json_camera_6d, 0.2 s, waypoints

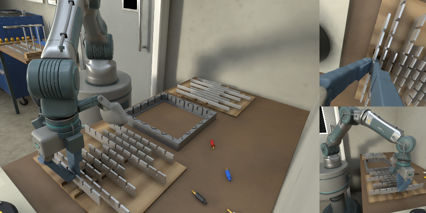R -212 166 523, -6 88 47, 62 -34 71, 3. Base. Camera 1273, 6 -88 -47
{"arm": {"position": [-0.212, 0.166, 0.523], "rotation": [-0.779, -0.338, 0.527, 0.624, -0.337, 0.705], "gripper": 0.003}, "base": [0.000, 0.000, 0.000]}

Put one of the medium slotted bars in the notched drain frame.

{"arm": {"position": [-0.205, 0.137, 0.520], "rotation": [-0.763, -0.348, 0.545, 0.644, -0.330, 0.690], "gripper": 0.000}, "base": [0.000, 0.000, 0.000]}
